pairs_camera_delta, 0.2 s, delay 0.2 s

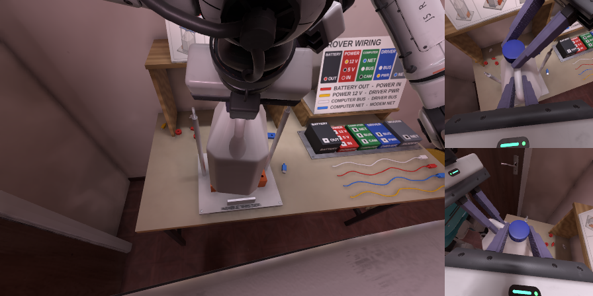R 39 -143 345, -73 56 40, -23 -75 62, 50. L 37 -72 335, 6 7 100, 99 9 -7, 19. Base. Head -11 52. Camera 612, 0 -62 -79

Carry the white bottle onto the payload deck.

R: position x=+7 y=-4 z=+18 rotation rx=+1.1 ry=-6.6 rz=-6.4 grip=-9 | L: position x=+16 y=+0 z=+20 rotation rx=+0.6 ry=-5.9 rz=-7.0 grip=-19 | base forward=+0 left=+0 turn_left=+0.0
